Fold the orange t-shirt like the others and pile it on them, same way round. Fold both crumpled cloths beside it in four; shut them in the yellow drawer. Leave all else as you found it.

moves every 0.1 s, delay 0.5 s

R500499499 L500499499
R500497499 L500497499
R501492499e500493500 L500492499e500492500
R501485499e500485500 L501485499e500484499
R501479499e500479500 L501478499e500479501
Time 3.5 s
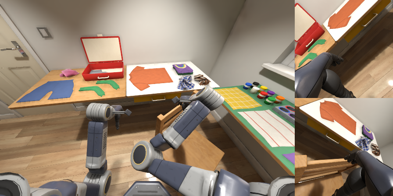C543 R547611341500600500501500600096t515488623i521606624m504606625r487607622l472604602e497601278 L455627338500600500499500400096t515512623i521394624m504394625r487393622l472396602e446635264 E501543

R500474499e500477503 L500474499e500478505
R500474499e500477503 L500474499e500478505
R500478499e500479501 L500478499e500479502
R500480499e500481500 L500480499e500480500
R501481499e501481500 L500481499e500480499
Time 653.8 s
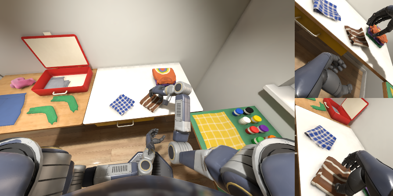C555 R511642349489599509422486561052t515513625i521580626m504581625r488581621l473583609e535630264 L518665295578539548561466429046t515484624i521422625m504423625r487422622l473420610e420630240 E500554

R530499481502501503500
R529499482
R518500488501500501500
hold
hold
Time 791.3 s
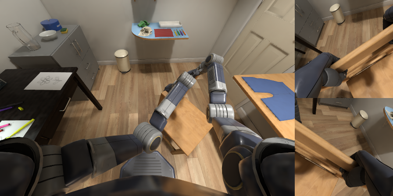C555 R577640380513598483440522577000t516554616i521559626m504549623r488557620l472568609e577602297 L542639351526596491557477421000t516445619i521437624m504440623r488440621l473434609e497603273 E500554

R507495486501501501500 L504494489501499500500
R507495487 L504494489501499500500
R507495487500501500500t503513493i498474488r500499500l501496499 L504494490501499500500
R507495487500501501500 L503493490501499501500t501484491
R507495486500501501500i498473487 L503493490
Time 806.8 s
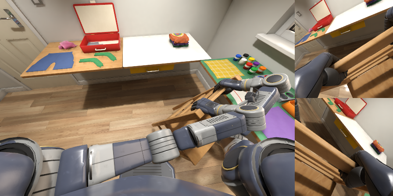C555 R606625346492599510439488578000t517548620i523555626m504546622r488552620l473564609e586616273 L571624317508599515558508419000t516448621i522438625m504442622r488443620l472432610e507591264 E500554

R488490510498500498500 L488494511
R488491510497501497500 L488494511499500499500
R487491510 L487494511499500498500
R486491510497500497500 L487495511499500498500
R486490511 L488495511499500499500
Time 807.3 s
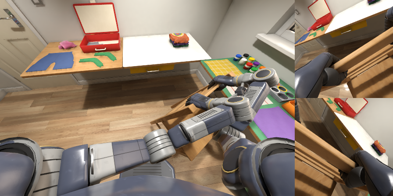C555 R600625354493599508439489579000t517548619i523556626m504547622r488552620l472564609e584615277 L565625324510599514558506419000t516447621i522437625m504442622r488443620l472432610e505596264 E500554

R486490511498500497500 L488495512499500499500
R487491511 L488496512499500499500
R486491511497500497500 L488496512499500499500
R486491510 L488496511499500499500
R486491510498500497500 L488496511499500499500
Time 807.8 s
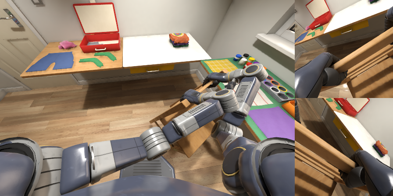C555 R595626361495600506439492579000t517548620i523556626m504547622r488552620l472564609e583613280 L559626331512599512558503419000t516447621i522437625m504442622r488443620l472432610e502599267 E500554

R487491509 L489496511499500499500
R487491509498500498500 L489497511499500499500l501504499
R487491509498500498500 L489497511499500499500
R487491508498500497500 L490497510499500499500
R488491508 L490497509499500499500
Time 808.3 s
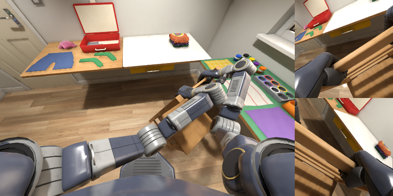C555 R589627368497600504439495579000t517548619i523556626m504547622r488552620l472564609e581611285 L554627339513599510558500419000t516447621i522437625m504442622r488443620l472432610e499601270 E500554

R488491507499500498500 L491498509
R489491506499500498500 L492498508499500500500
R492490502499500498500 L494497505
hold
hold
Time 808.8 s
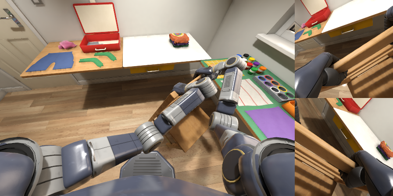C555 R584628375499600501439498579000t517548620i523556626m504547622r488552620l472564609e580608289 L549628345515599508558497419000t515447621i521438624m504442622r488443620l472433609e497602273 E500554

hold
L499496498500500500500e498496508
L499496498e494496513
L499496498l502503500e493495515
Le493494515
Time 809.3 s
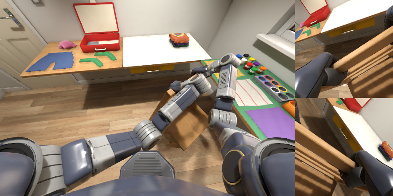C555 R581629379500600500439500579000t517548619i523556626m504547622r488552620l472564609e579606291 L546629349516599506558496419000t515447621i521438624m504442622r488443620l471433609e496602274 E500554

R496490496 Lt505474484e492494516
Le492493516
R497490495 L500496497e494492514
R500489491 L503495493e499493507
R504487487500500500500 L506493489500500501500e505493500
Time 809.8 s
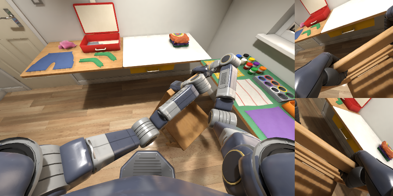C555 R581629379500600500439500579000t516548619i523556626m504547622r488552620l472564609e579606292 L546629350516599507558496419000t515447621i521438624m504442622r488443620l472432609e493602278 E500554

R506486484 L508491486501500501500e507493497
R506486484500500499500 L508491485
R506486484500500499500 L508490485
R506486484 L508490486501500500500
R507486483499500499500 L508490485501500501500
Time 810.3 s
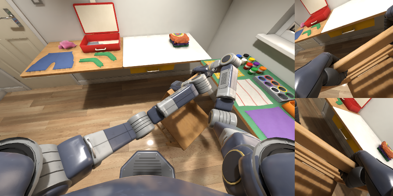C555 R581628378500600501439499579000t516548619i523556626m504547622r487552620l472564609e579607291 L547629349515599507559496419000t515447621i521438624m504442622r488443620l472432610e489601284 E500554

R508486483500500499500 L509490484
R508486483500500499500 L510489483501500500500
R509487482499500499500 L510490483501500500500
R509487482499500499500 L510490483500500500500
R509487482 L509490483500500500500
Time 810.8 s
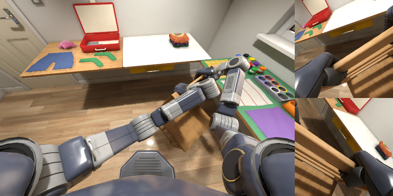C555 R586626372498600503439496579000t516548619i523556626m504547623r487552620l472565609e581610287 L551627342514599509559499419000t515447621i521438624m504442622r488443620l472432610e492600281 E500554

R508488482499500499500 L509490482501500500500
R509488482 L509490482501500500500
R509488483499500499500 L509490483501500500500
R509488483 L509490483501500500500
R509489484500500499500 L509491483501500501500
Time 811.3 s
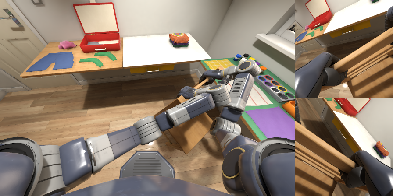C555 R592625365495600506439492579000t517548619i523556626m504547623r487552620l472564609e582612282 L557626335512599511559502419000t515447621i522437624m504442622r488442620l472432610e496598278 E500554

R509488484500500499500 L508490484
R508487485499500499500 L508489484501500500500
R508486485499500499500 L508487485
R508484486500500499500 L508486485501500500500
R509483486 L507485487502500500500
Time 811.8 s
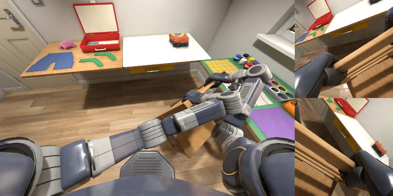C555 R597624357494600507439491579000t517548619i523556626m504547623r488552620l472564609e584614279 L562624328510599513558504419000t515447621i522437624m504442622r488442620l472432610e500596274 E500554

R508483487500500499500 L507485487
R507484487500500500500 L506486487501500500500
R505486487 L504487487502500501500
R503488487500501499500 L501488487e504490498
R501489486 L500490486e502493499
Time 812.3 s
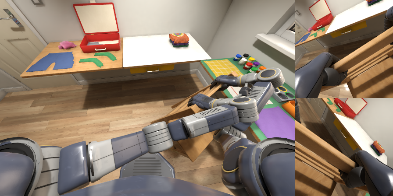C555 R603622350493599509439488578000t517548620i523556626m504547622r488552620l472564609e585615276 L568622321509599514558506419000t516447621i522437624m504442622r488442620l472432610e505591270 E500554

R500491485 L498491486e502495499
R500491485 L498492489
R500491485 L498492494
hold
R497491494
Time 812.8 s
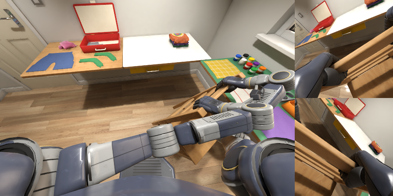C555 R607620345492599510440487579000t517548620i523556626m504547622r488552620l473564609e587614274 L572619315508598516558509419000t516448621i522438624m504442622r488443620l472432610e508587267 E500554

Lt505473483r500502500l500503499
hold
R496491497 L497493500
R496496497e505501501 L497497500e503498501
R496502497e505508501 L497504499e503504501
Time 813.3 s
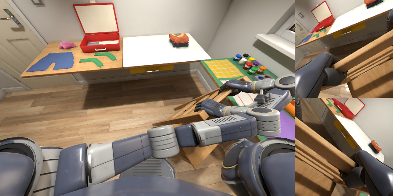C555 R609620339492599510440487579000t517548620i523556626m504546622r488552620l473563609e587616272 L573619311508598516558509419000t515448622i522438624m504442622r488442620l472431610e508588267 E500554

R496505497e504511503 L497507499e503507500
R497501497e501510501 L498503500e502504500
hold
R496490496 Lr500501499
hold
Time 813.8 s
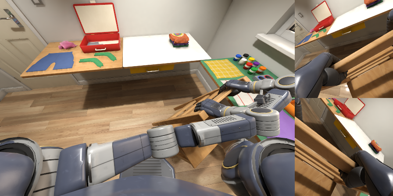C555 R609620339492599511440487579000t517548620i523556626m504546622r488552620l473563609e587616271 L573619311508598516558509419000t515448621i522438624m504442622r488442621l472431609e508588267 E500554

hold
hold
R493491501 L494492503
R490490505499499499500 L490492507500500499500
R488490508498499498500 L488493509e496504503
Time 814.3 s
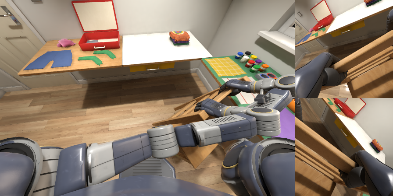C555 R609619339492599511440487579000t517548620i523556626m504546622r488552620l473563609e587616271 L572619311508598516558509419000t515448622i522438624m504442622r488442621l472431609e508588267 E500554

R487490509 L488493510500499499500e497503501
R488491509499499498500 L488494509500499499500e497503502
R488491509 L488494509e497503503
R487491509498500499500 L488494510500500499500e497504502
R487491509498500498500 L488494510499500499500e498503500
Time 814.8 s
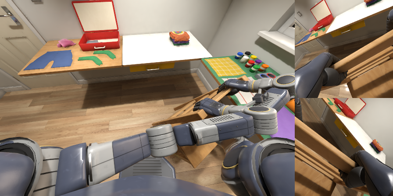C555 R607619341492599510440487579000t517548620i523556626m504546622r488551620l473563609e587616272 L571619313508598515557508418000t515448621i522438624m504442622r488441620l472431609e506590268 E500554

R487490510 L487494510499499499500e498502500
R486490510498500498500 L487494510499499499500e498502499
R486491511497500498500 L487495511499500499500e498503499
R486491511 L487495512499500499500e498502499
R485491511498499498500 L487495513499499499500e498501500
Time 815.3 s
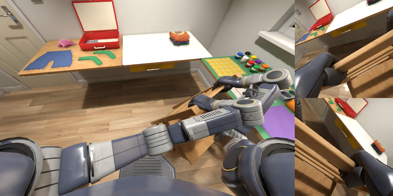C555 R602620347493599509440489579000t517548620i523556626m504546622r488551620l473563609e585615275 L566620319510599514558506419000t515448621i522438624m504442622r488441620l472431609e504594269 E500554

R485491511498499498500 L487495512e499500499
R485491511497500498500 L487496512499500499500e500500499
R485491511497500497500 L488496512498500499500
R486491510 L488497512
R486491510 L488497512499500499500
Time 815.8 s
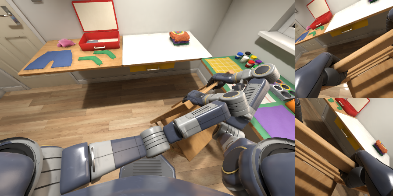C555 R596620353495600507440492579000t517548620i523556626m504546622r488552620l473564609e584614278 L560620325511599512558503418000t515448621i522438624m504442622r488441620l472431609e502598268 E500554

R485492511497499498500 L488497512498500499500
R485492511497499497500 L489498512
R486492510 L489498512499499499500
R487491508498500498500 L489498511
R487492508498500498500 L490498510499500499500
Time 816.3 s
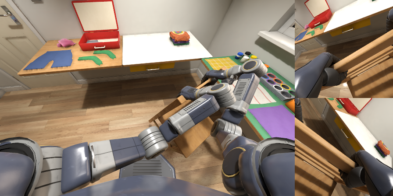C555 R590621361497600505439494579000t517548620i523556626m504547622r488552620l472564609e583613282 L555621333512599510558501419000t515447621i522438624m504442622r488441621l472431609e500601268 E500554

R487492508 L490499510499500499500
R487492508499499498500 L491499510499500499500
R488492507498499498500 L491499509
R491491503 L494498505
hold
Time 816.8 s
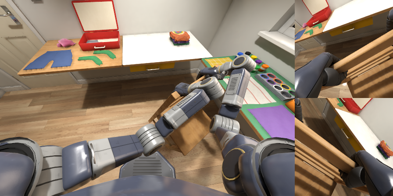C555 R586622367498600502439497579000t517548620i523556626m504547622r488552620l472564609e581610286 L550623339514599508558498419000t515447621i522438624m504442622r488441620l472431609e498602271 E500554

R496490496
hold
R496491496
R496491495 L500498497 B501501500
R497491493 L501498495 B503502500
